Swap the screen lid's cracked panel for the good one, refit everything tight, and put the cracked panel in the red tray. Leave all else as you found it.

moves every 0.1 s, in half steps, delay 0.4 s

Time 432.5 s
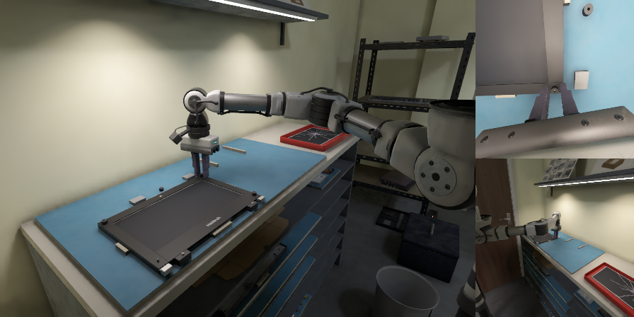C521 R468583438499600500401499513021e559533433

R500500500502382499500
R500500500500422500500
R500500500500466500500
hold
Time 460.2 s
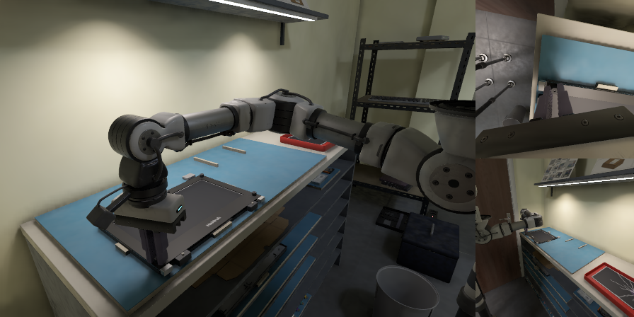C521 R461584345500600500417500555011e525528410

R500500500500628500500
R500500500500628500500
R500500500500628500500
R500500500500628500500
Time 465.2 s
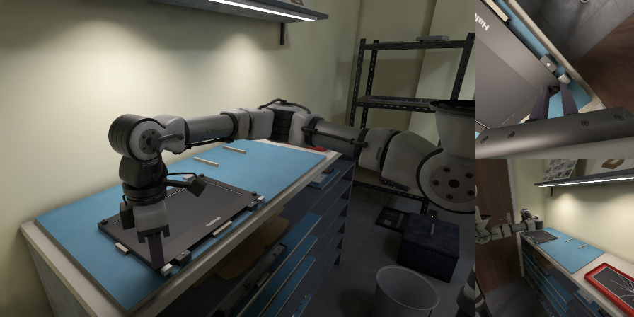C521 R461583345500600500540500408021e524536411

R500500500500510500496
R500500500500550500500
R500500500500596500500
R500500500500622500500
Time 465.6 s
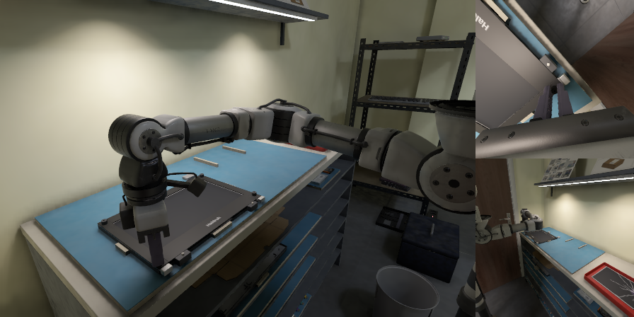C521 R461583345500600500540500408011e524536411

R500500500500628500500
R500500500500628500500e499494498
R500500500500628500500
R500500500500628500500
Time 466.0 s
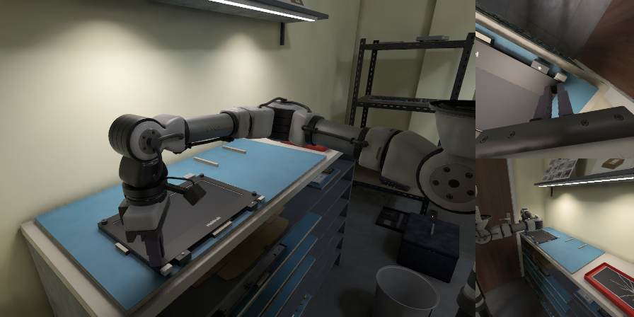C521 R461583345499600500475500403011e524534411

R500500500500628500500
R500500500500628500500
R500500500500630500500
R500500500500630500500
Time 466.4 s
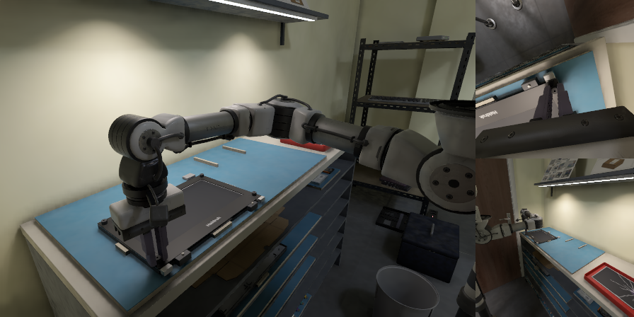C521 R461583345499600500409500459011e525533411

R500500500500628500500
R500500500500628500500e503490501
R500500500500628500500
R500500500500628500500
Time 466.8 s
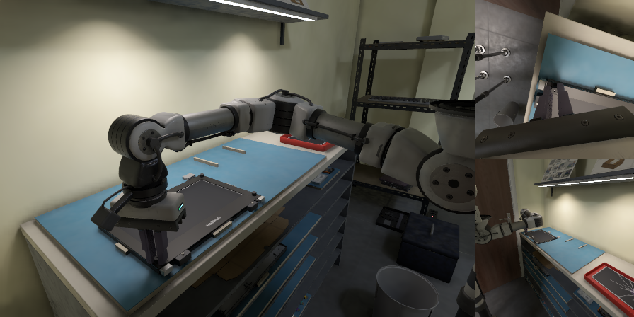C521 R461583345500600500411500546011e525529410

R500500500500628500500
R500500500500630500500
R500500500500630500500
R500500500500628500500
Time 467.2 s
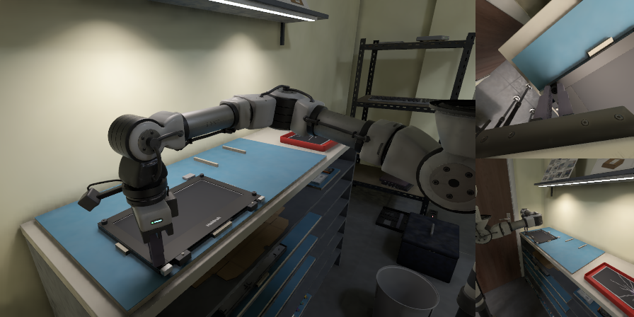C521 R461584345500600500469500595011e525526410

R500500500500628500500
R500500500500628500500
R500500500500628500500e502480495
R500500500500628500500
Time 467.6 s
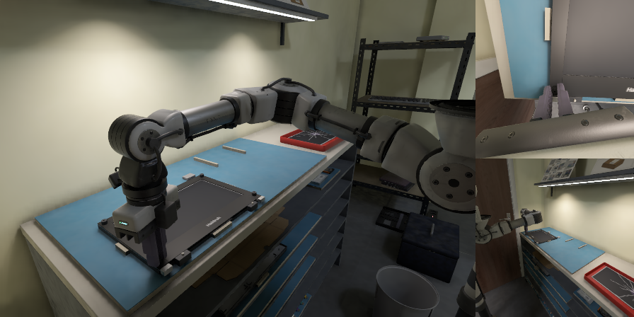C521 R461584345500600500564500577011e526522409

R500500500500620500500
R500500500500580500500
hold
hold
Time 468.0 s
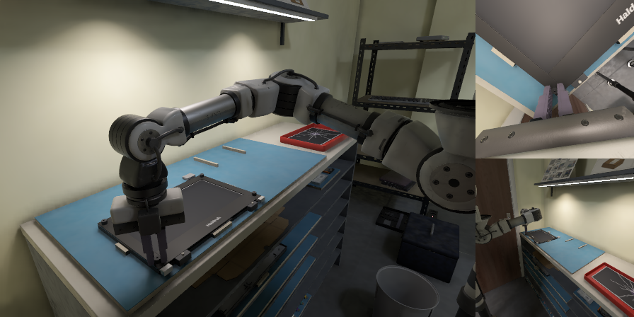C521 R461584345499600500600501498011e527517408

hold
R500500500500498500510
R500500500500496500500
R500500500500494500500
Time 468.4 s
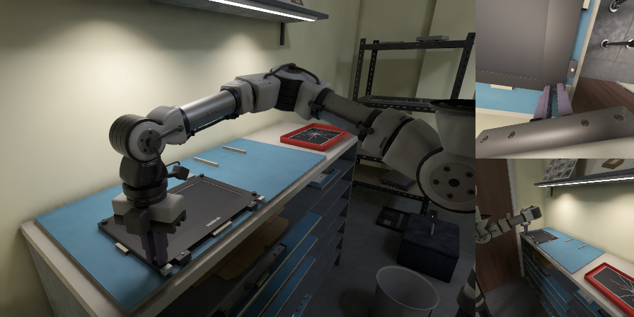C521 R461584345499600500597501474011e527515408

R500500500500486500500
R500500500500448500500
R500500500500404500500
R500500500500378500500
R500500500500372500500
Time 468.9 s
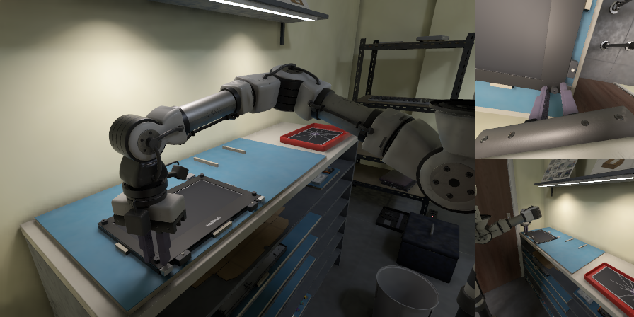C521 R461583345499600500598501482021e527515408

R500500500500372500500
R500500500500374500500
R500500500500374500500
R500500500501372502500e495528503
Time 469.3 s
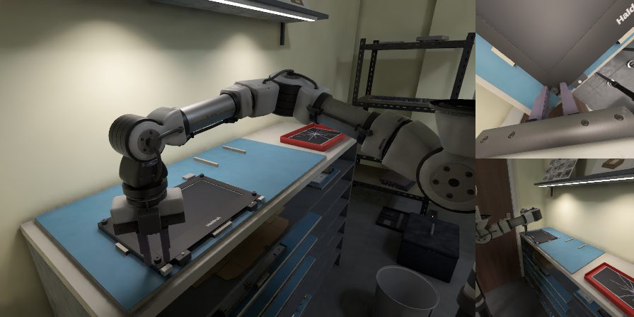C521 R461584345500600500579501561021e526520409

R500500500500372500500
R500502500500372500500
R500500500500372500500
R500500500500372500500
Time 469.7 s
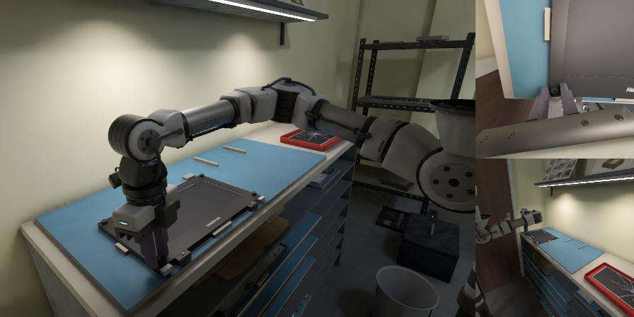C521 R461584345500600500503500600021e526524410

R500500500500372500500
R500500500500374500500
R500500500500374500500
R500500500500372500500
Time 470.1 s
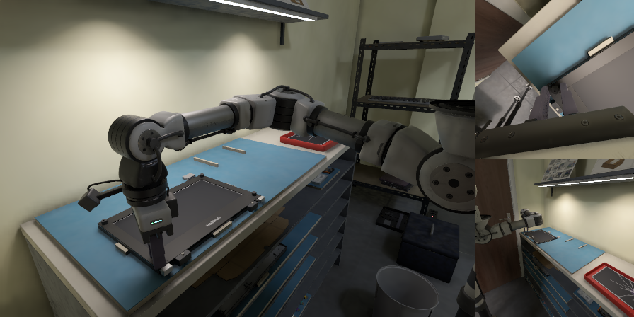C521 R461583345500600500424500565021e525528410

R500500500500372500500
R500500500500372500500
R500500500500372500500
R500500500500372500500e498520501
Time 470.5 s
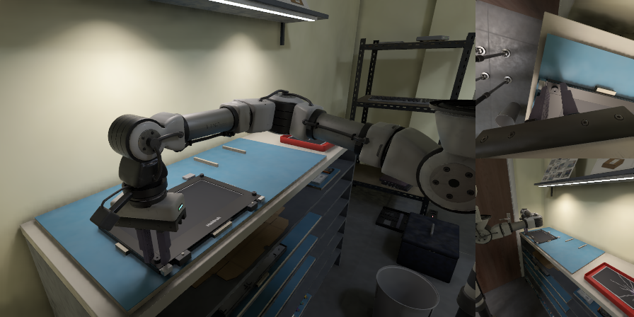C521 R461584345500600500402500482021e525531410

R500500500500372500500
R500500500500374500500
R500500500500374500500
R500500500500380500500
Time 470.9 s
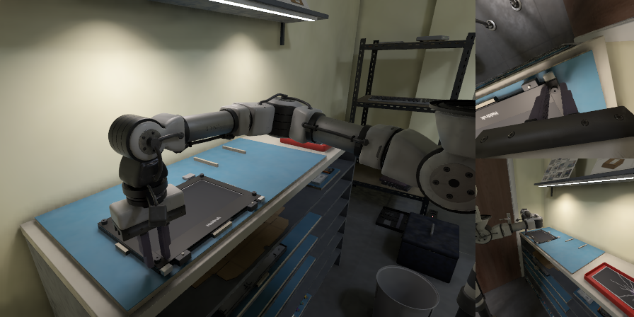C521 R461583345499600500443500418021e524534411

R500500500500422500500
R500500500500468500500
hold
hold
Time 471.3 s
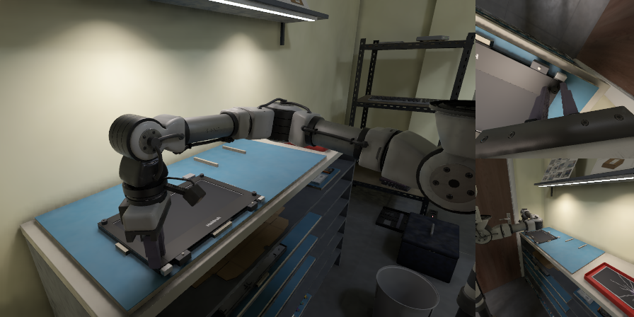C521 R461584345500600500526500403021e524536411

R500500500500500500486
hold
hold
hold
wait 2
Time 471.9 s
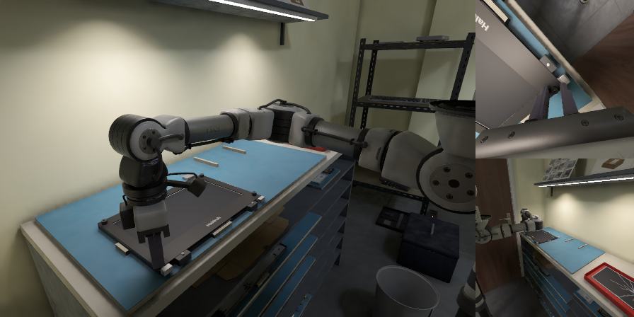C521 R461583345500600500540500408021e524536411

R500500500500508500500
R500500500500550500495
R500500500500596500500
R500500500500622500500
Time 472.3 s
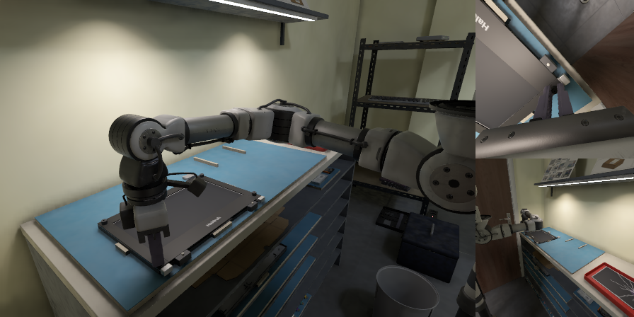C521 R461583345500600500539500408012e524536411

R500500500500628500500
R500500500500628500500e499494498
R500500500500628500500
R500500500500628500500
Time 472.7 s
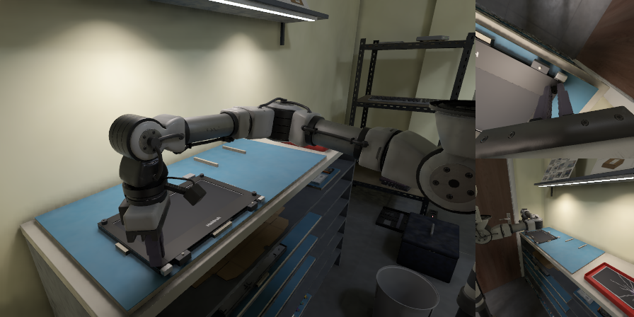C521 R461583345499600500486500401011e524535411

R500500500500630500500
R500500500500630500500
R500500500500628500500
R500500500500628500500
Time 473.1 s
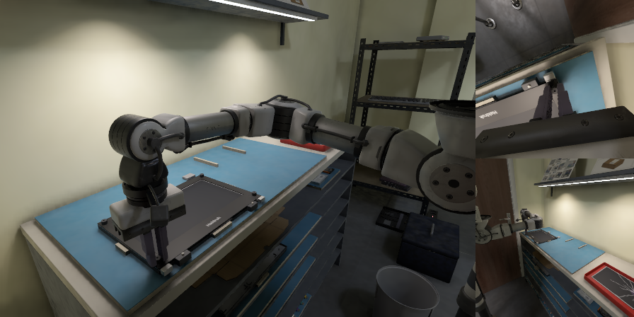C521 R461583345499600500414499449011e525533411

R500500500500628500500
R500500500500628500500e503490501
R500500500500628500500
R500500500500628500500
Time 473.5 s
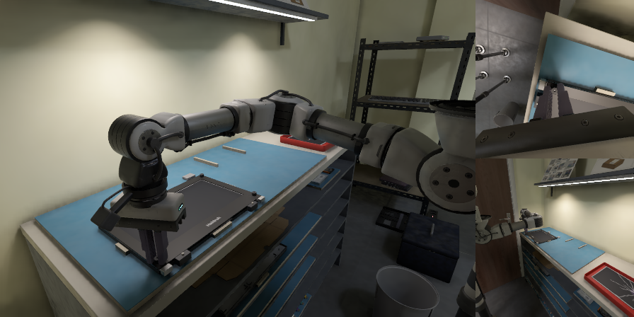C521 R461583345500600500411499546011e525530410

R500500500500630500500
R500500500500630500500
R500500500500628500500
R500500500500628500500
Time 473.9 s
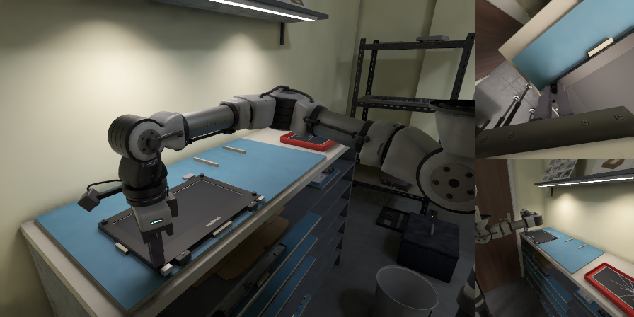C521 R461584345500600500469500595011e525527410

R500500500500628500500
R500500500500628500500
R500500500500628500500e505480497
R500500500500630500500
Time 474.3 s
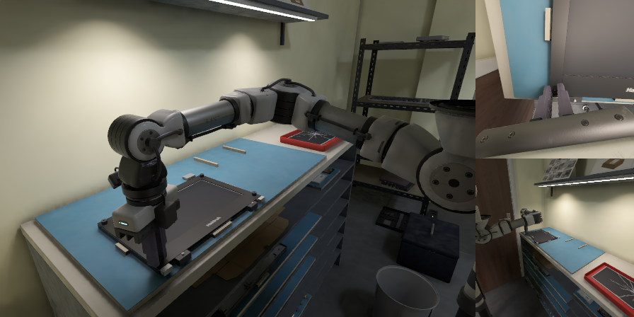C521 R461583345500600500564500577011e526522409

R500500500500620500500
R500500500500578500500
R500500500500532500500
hold
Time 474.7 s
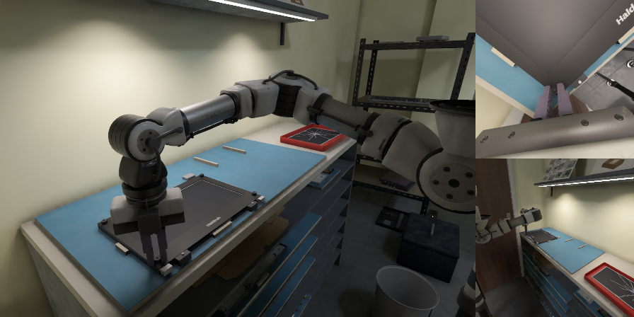C521 R461583345500600500600500498011e527518408

hold
R500500500500498500510
R500500500500496500500
R500500500500494500500
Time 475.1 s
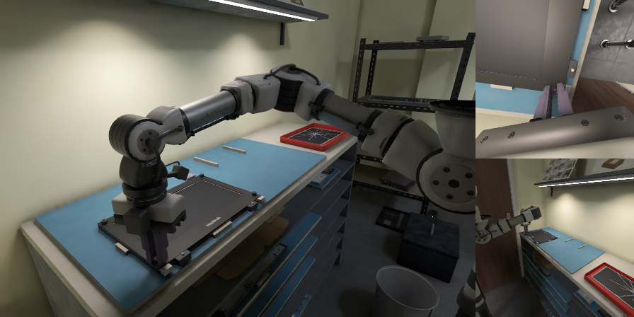C521 R461583345500600500597500474011e527515408

R500500500500486500500
R500500500500450500500
R500500500500408500500
R500500500500384500500
R500500500500378500500
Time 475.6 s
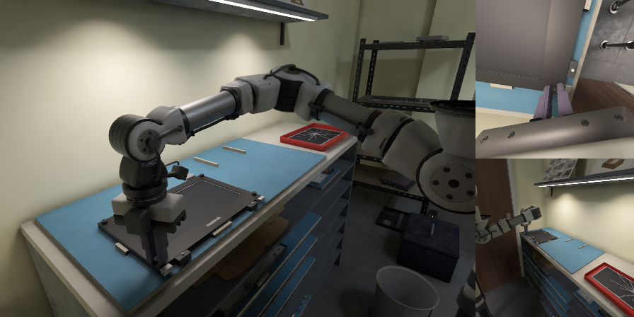C521 R461583345500600500597500477017e527516408

R500500500500378500500
R500500500500378500500
R500500500500378500500e496528506
R500500500501378502500
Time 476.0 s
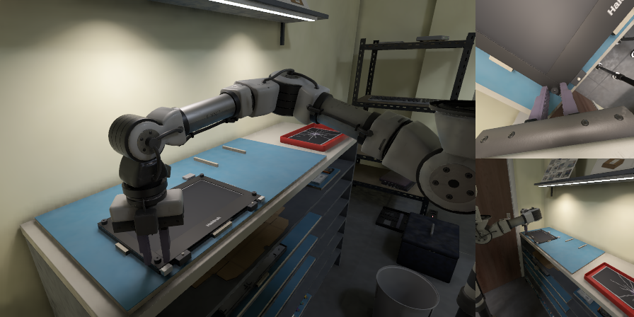C521 R461584345500600500587500549021e526520409

R500500500500378500500
R500500500500378500500
R500500500500378500500
R500502500500376500500
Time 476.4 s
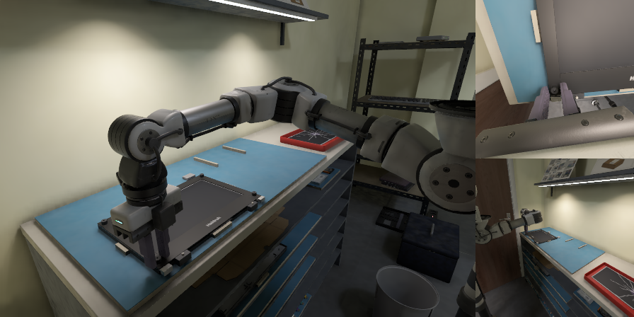C521 R461583345500600500521500598021e526525410

R500500500500376500500
R499500498500378500500
R500500500500378500500
R500500500500378500500
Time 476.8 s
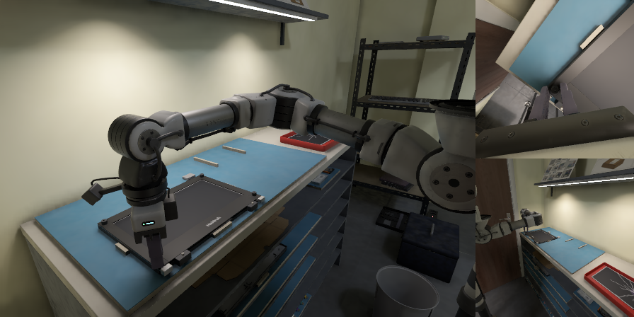C521 R461584346500600500440500580021e525528410

R500500500500378500500
R500500500500378500500e499522503
R500500500500378500500
R500500500500378500500
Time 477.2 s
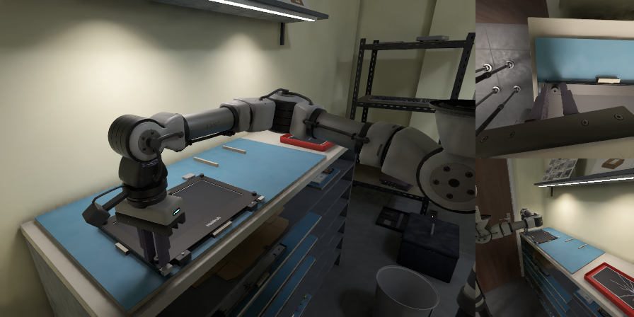C521 R461584345500600500402500517021e525531410

R500500500500378500500
R500500500500378500500
R500500500500378500500
R500500500500378500500
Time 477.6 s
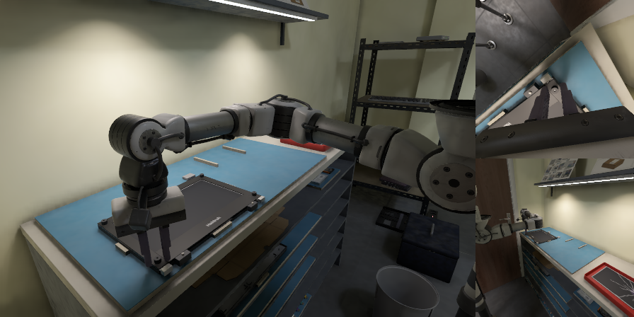C521 R461584345499600500429499430021e524534411

R500500500502378499500
R500500500502386499500
R500500500500424500500
hold
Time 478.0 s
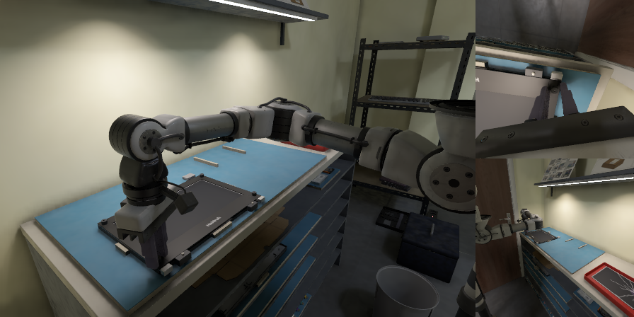C521 R461583345500600499506499400021e524536411

R500500500500494500500
hold
hold
R500500500500500500479
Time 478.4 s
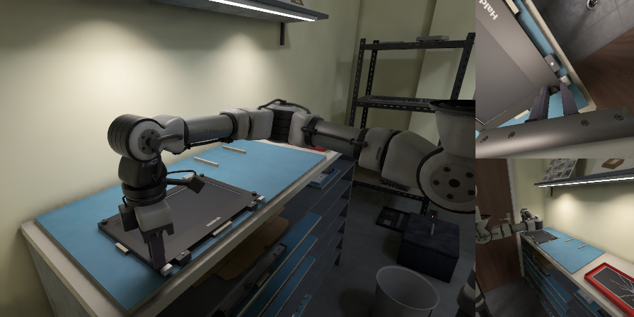C521 R461583346500600500558500418021e524536411

hold
hold
hold
hold
hold
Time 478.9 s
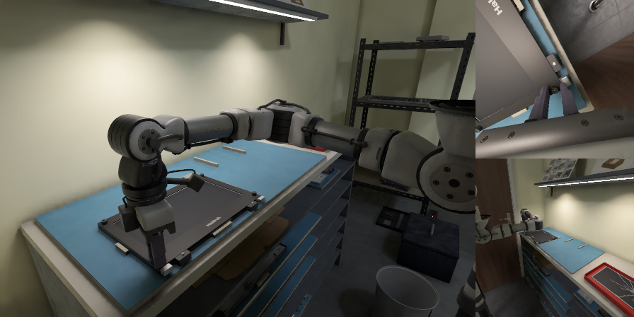C521 R461583345500600500558500418017e524536410

R500500500500528500500
R500500500500574500500e500500500
R500500500500612500500
R500500500500626500500
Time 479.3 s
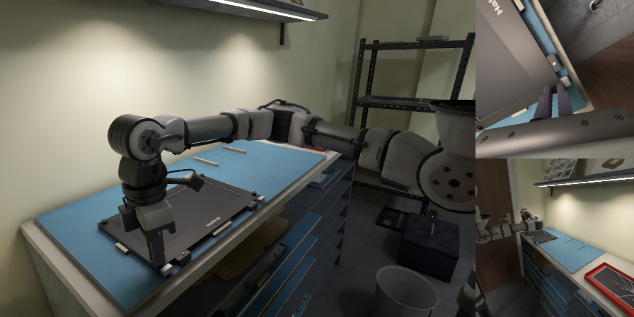C521 R461583345500600500557500418011e524536410

R500500500500628500500
R500500500500628500500
R500500500500628500500
R500500500500628500500e499494498
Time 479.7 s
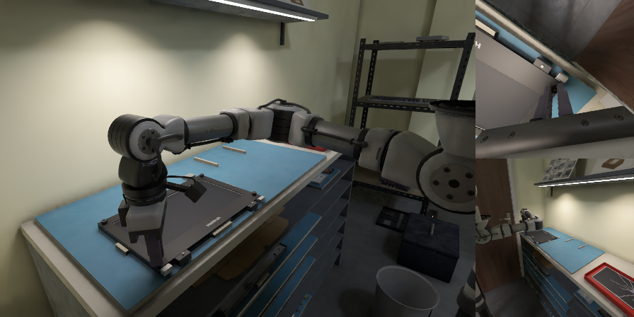C521 R461583345500600500496500400011e524535410

R500500500500628500500
R500500500500628500500
R500500500500628500500
R500500500500628500500
